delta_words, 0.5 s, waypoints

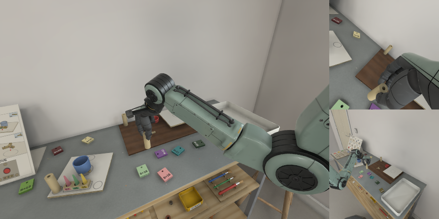R -96 370 499, 0 100 1, -49 -1 87, 17, tips 19 36 149, 31 73 150, 8 71 150, -14 52 68. Base. Camera 500, -2 46 89, 100 5 0

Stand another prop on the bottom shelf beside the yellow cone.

R left 152 up 2 near 123 ccw 1 close 14t501511497i499493498m500497499r500500500
